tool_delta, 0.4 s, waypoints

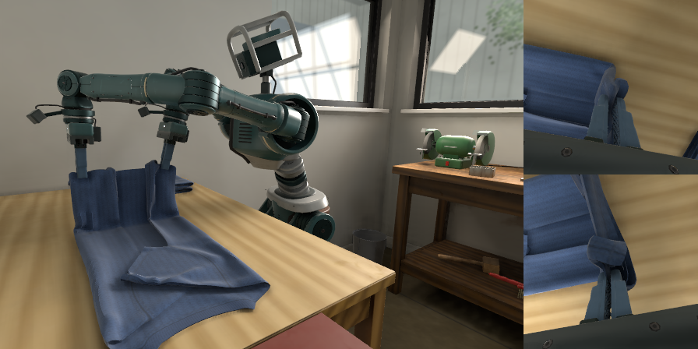R -276 138 853, -21 97 -15, -58 0 81, 4. L -441 140 729, -3 100 -2, -58 0 81, 8. Base. Camera 1101, 0 19 98, 100 -1 0

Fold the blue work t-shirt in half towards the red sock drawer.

R500500500499501500498 L500500500499502499499 B486561501
